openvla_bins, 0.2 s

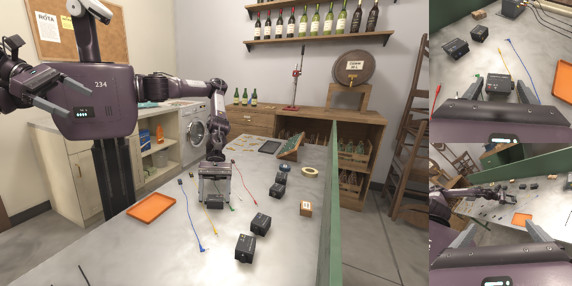R -378 -113 558, 82 45 35, -1 63 -78, 110. L -1 177 649, -4 85 -52, -100 -2 3, 74. Camera 400, 1 -95 -32

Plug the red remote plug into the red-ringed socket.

144 140 132 124 128 129 162 130 116 128 128 128 127 80
